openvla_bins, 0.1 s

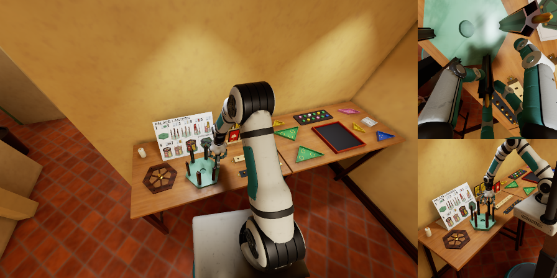R 55 113 994, 0 65 76, 95 -24 21, 22, tips 0 -21 144, 75 -24 150, 11 15 145, -11 15 146, -75 -24 150. Base. Camera 1816, 0 -64 -76

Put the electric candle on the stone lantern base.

128 128 128 128 128 128 62 128 124 129 125 128 129 129 129 127 127 129 127 131 129 129 128 128 128
